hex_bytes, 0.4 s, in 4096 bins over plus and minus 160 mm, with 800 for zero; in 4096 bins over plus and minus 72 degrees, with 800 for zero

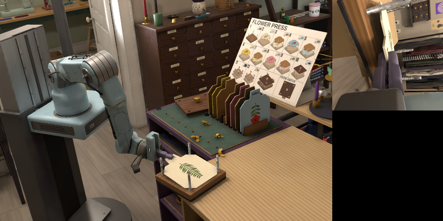R -61 740 1180, 83 10 -55, 6 -99 -9, 2. Base. Camera 788, -4 42 90, 100 10 0

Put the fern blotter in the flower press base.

800800800800800800C49800800800
